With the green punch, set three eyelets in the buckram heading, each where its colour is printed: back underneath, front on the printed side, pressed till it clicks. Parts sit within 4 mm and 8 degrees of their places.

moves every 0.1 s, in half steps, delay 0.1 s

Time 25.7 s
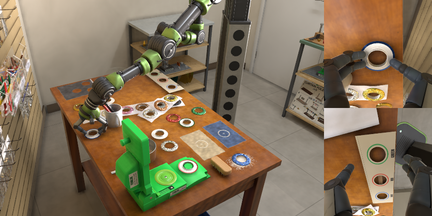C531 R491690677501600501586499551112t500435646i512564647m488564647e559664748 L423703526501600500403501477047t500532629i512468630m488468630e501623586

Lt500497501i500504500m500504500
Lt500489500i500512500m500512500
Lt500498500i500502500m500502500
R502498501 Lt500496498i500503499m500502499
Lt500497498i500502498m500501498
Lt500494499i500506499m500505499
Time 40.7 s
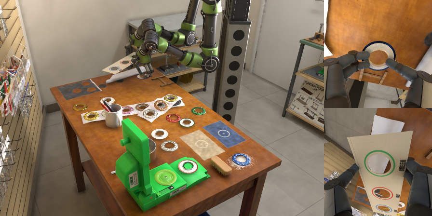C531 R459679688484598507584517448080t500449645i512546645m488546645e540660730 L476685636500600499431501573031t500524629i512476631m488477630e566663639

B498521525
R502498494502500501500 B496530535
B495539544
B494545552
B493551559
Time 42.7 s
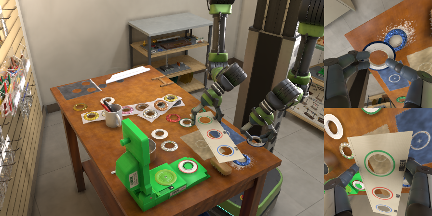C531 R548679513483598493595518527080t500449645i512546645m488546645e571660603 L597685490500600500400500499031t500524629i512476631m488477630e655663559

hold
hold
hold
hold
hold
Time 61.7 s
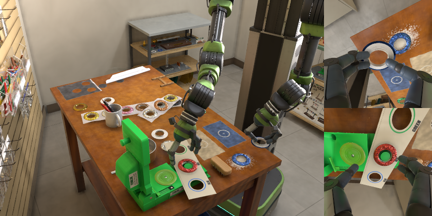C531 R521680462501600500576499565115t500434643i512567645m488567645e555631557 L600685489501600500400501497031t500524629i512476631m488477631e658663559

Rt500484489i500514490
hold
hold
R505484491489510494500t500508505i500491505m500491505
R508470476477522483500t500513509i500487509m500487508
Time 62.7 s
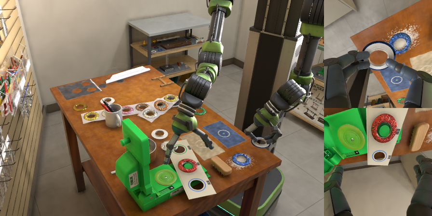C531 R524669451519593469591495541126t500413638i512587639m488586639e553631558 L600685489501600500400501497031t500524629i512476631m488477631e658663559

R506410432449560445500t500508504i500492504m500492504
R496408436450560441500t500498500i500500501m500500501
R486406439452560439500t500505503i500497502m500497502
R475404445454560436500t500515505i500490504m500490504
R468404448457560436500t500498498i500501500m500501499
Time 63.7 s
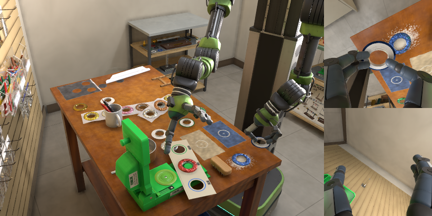C531 R516627423508523403558420486126t500416641i512583642m488582641e548624554 L600685489501600499400501497031t500524629i512476631m488477631e658663559

R434434492464558429500
R433442500466558428500
R434452508468556428500
R436460516468556428500
R436470520470556426500
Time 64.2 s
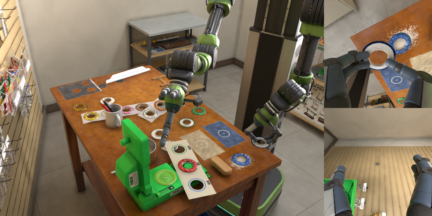C531 R500612421470503405501400496126t500416640i512583642m488583641e545619551 L600685489501600500400501497031t500524629i512476631m488477631e658663559

R441480525472556423500
R446488529474554423500
R454500532474554423500
R461506533476554423500
R471512533478552423500
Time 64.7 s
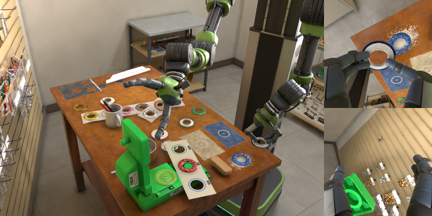C531 R486609426436514424450418527126t500416640i512583642m488583641e543615550 L600685489501600499400501497031t500524629i512476631m488477631e658663559

R479520534479552420500
R491528532481552420500
R499530531483552418500
R506534527487550419500
R510536527490548421500
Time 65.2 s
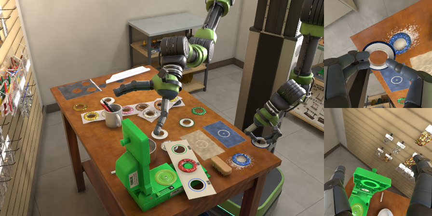C531 R482615433429548449431464563126t500416640i512583642m488583641e540611549 L600685489501600499400501497031t500524629i512476631m488477631e658663559

R514530522491540433500
R511522517492530449500
R508514511495518470500
hold
hold
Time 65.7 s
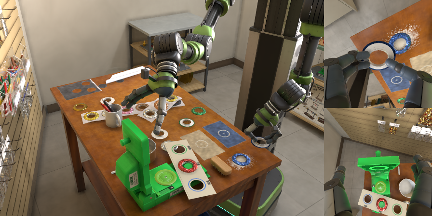C531 R484622438446576463443500582126t500416640i512583642m488583641e538608548 L600685489501600499400501497031t500524629i512476631m488477631e658663559

hold
R494508499
R485518494
R478528489
R476532488
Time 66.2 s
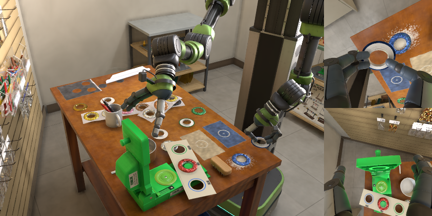C531 R483624437447576464444500583126t500416640i512583642m488583641e537607548 L600685489501600499400501497031t500524629i512476631m488477631e658663559

R478532487
R480526489
R489516494
hold
hold
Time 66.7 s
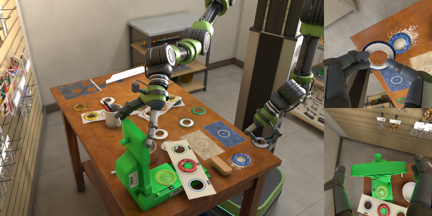C531 R478631434446576464444500583126t500416640i512583642m488583641e535602546 L600685489501600499400501497031t500524629i512476631m488477631e658663559

Rt500507504i500496503m500496503
Rt500515505i500488505m500488505
Rt500514504i500487505m500488505
R501498504t500511502i500488503m500489503
Rt500501500i500493501m500492501
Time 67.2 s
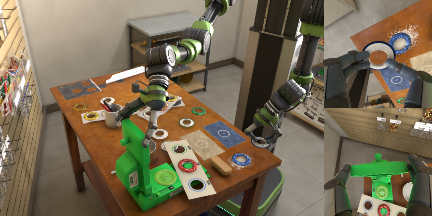C531 R479631433447576464444500583126t500428645i512572646m488573646e535601546 L600685489501600500400501497031t500524629i512476631m488477631e658663559

Rt500499501i500495500m500498501
Rt500505502i500499501m500498502
Rt500511503i500498501m500496502
Rt500513503i500497502m500493502
Ri500495501
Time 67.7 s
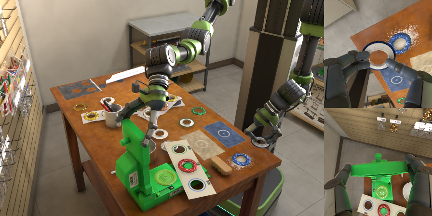C531 R479631433447576463444500583123t500430645i512569647m488571646e535601546 L600685489501600499400501497031t500524629i512476631m488477631e658663559

Rt500509502i500494502m500492502
hold
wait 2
R517500516
R537500529
R566504548
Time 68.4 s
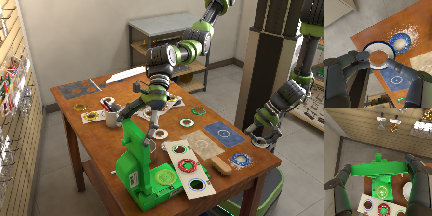C531 R480631434446576464444500583122t500430645i512568647m488570646e535603547 L600685489501600500400501497031t500524629i512476631m488477631e658663559

R589510563498500502500
R600522571
R603532573498500502500
R598544572498500502500
R596556570
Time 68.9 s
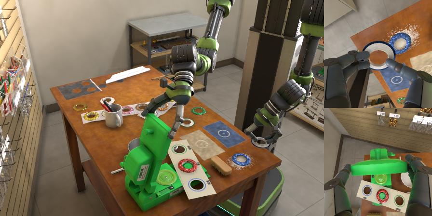C531 R500634448445575462443500582121t500430645i512568647m488570646e546626556 L600685489501600500400501497031t500524629i512476631m488477631e658663559

R591566567498502502500
R587576561
R578584557498502502500
R571592554
R564600549498502500500
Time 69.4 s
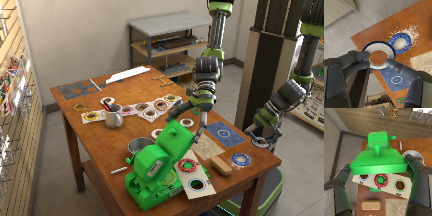C531 R520650461444573461443500582121t500430645i512568647m488570646e558645572 L600685489501600500400501497031t500524629i512476631m488477631e658663559

R557608542498502500500
R548614535496502501500
R539618530496502501500
R530616524496502501500
R521608519496502501500
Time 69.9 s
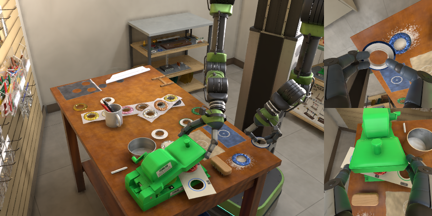C531 R532675469442571461443499582122t500430645i512570647m488569646e566655588 L600685489501600500400501497031t500524629i512476631m488477631e657663558

R512586512m500495502
R506560509t500507502i500495501m500497501
R501532506t500502501i500498501m500499501
Rt500499500i500501500m500501500
Rt500498500i500502500m500502500
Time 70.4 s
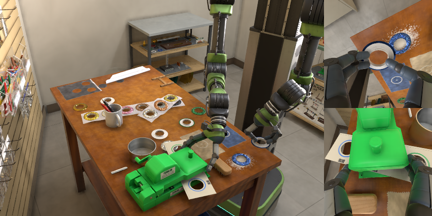C531 R534690471441570460443500582124t500429645i512570646m488570647e568657593 L600685489501600500400501497031t500524629i512476631m488477631e657663558

Rt500497500i500503500m500503500
Rt500497500i500504499m500504499
Rt500494499i500505499m500505498
hold
Ri500502499
